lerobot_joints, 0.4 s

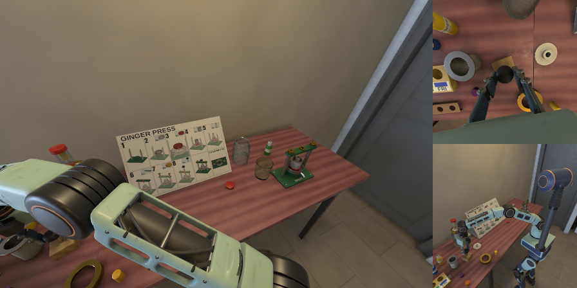R joints -59 57 9 50 -13 70 48, 367 598 1021, 11 3 -99, 32 -95 1, 42. Torso joints 424. Base. Camera 4 114 1574, 78 -19 -60, -24 -97 0
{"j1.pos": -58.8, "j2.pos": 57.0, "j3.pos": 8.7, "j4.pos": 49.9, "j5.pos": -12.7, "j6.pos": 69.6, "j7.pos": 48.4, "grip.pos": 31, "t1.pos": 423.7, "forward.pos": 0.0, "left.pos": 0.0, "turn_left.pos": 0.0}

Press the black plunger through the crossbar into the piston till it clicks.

{"j1.pos": -58.8, "j2.pos": 56.6, "j3.pos": 8.7, "j4.pos": 49.5, "j5.pos": -12.7, "j6.pos": 70.3, "j7.pos": 48.3, "grip.pos": 23, "t1.pos": 423.8, "forward.pos": 0.0, "left.pos": 0.0, "turn_left.pos": 0.0}
